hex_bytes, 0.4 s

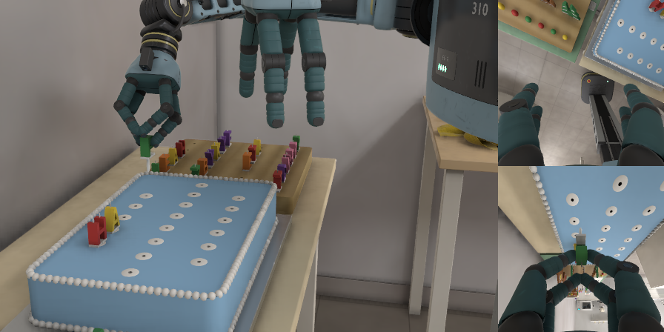R -162 261 944, -11 81 -57, 98 -1 -20, 7, tips 19 -11 130, 19 12 131, -19 5 127, -19 -5 128. L 30 129 609, 0 100 0, -20 0 98, 112, tips 19 66 131, 19 -66 131, -19 -66 131, -19 66 131. Base. Camera 1314, 0 31 95, 100 -1 0

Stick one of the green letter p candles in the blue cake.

6BB792A49800800800FFF8008008008008008008008008008008008008007F6802800800800000800800800800800800800800800800800800800800800
